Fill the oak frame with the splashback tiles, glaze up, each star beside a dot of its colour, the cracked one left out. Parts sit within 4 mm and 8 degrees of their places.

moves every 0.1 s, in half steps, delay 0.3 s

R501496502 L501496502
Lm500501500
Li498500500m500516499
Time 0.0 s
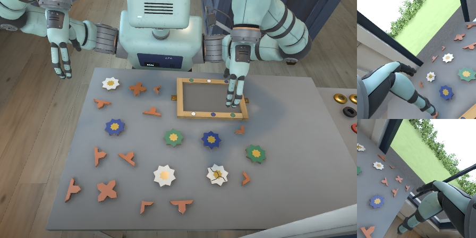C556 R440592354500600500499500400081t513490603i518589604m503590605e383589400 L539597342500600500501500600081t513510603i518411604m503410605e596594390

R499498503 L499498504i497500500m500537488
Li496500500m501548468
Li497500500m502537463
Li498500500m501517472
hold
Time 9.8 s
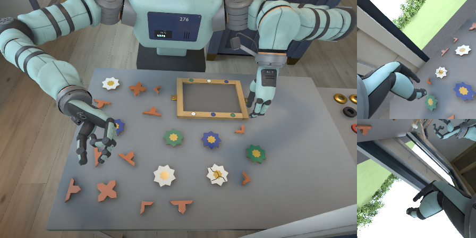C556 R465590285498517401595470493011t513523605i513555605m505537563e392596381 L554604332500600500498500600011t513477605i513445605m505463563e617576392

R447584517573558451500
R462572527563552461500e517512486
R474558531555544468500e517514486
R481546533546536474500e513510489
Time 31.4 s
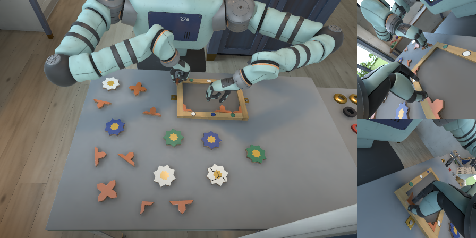C556 R512643392484599498598516513000t514530604i513548605m506537555e431607362 L545639368498600500600502500019t512483605i512439606m506464562e630595406

R503504503t501504499i501495499
R499502504t500503499i500496499m500500501
Rt500502499i500497499m500499502 L499498503
Rm500499503
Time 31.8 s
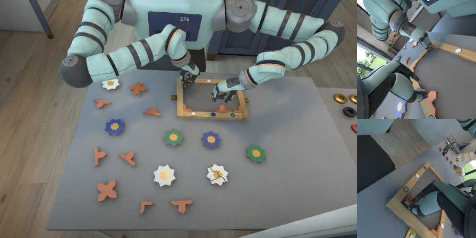C556 R517646393481598500598519500000t514530604i513548605m506538554e437607361 L547639368500600500600500500019t512483605i512439606m506464562e630594407

R498496501t500502500i500498499m500499503
R498500501m500500503
R499506503501502502500t500505499i501495499m500500501
R497508503m500500499
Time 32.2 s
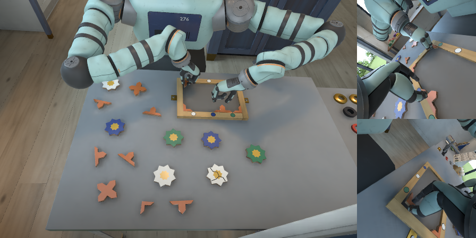C556 R517646393482598500598518501001t514529604i513548605m506537557e437607361 L547639368500600500600500500019t512483605i512439606m506464562e630594407

R495506504498500501500
R496502506t500502499i500498499m500500499
R496500506t500499500i500501500m500500501
Rt500499500
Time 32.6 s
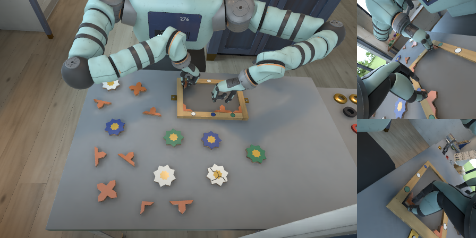C556 R517648393481598501598519500000t513530605i513548606m506537558e437608361 L547639368500600500600500500019t512483605i512439606m506464562e630594407

R497500503t500498500i500502500
Rt500497500i499503500
Rt500496500
R497498503t500494500i499505499m500500502
